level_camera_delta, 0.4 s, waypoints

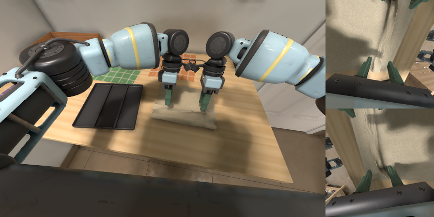R 161 370 283, -6 94 -34, 17 34 92, 45. L 24 374 310, -6 94 -34, -17 -35 -92, 45. Base. Head 5 55. Camera 429, 0 82 57, 100 0 0

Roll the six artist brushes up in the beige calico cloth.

R492505480517500497541 L500502480516500496539
